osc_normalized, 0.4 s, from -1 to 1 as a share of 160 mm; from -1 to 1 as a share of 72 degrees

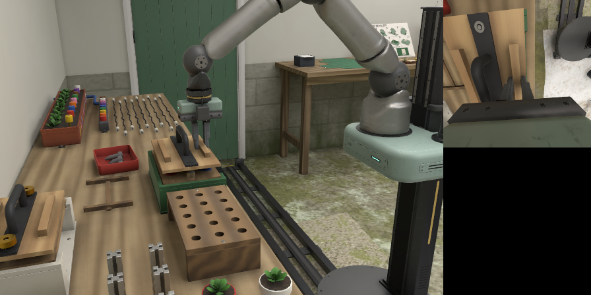R 629 30 120, 0 0 -100, -100 0 0, 15. Camera 849 1090 486, -24 -91 -33, -96 26 -3

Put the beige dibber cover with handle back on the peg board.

[0.001, 0.001, -0.026, 0.000, 0.000, 0.000, 1.00]
